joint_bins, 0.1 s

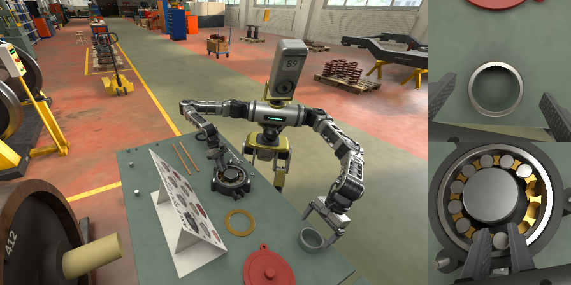R joints 93 83 -94 130 -85 58 -12, 374 -229 73, 28 43 -86, 84 -55 0, 21. L joints 87 21 -72 44 -94 84 -34, 643 170 94, 17 -26 -95, -83 -55 0, 103. Torso joints 356. Base. Camera 1127 -95 774, -79 -19 -58, -24 97 0

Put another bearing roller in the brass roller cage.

128 128 128 128 128 128 128 74 128 128 128 128 128 128 128 240 128 128 128 128
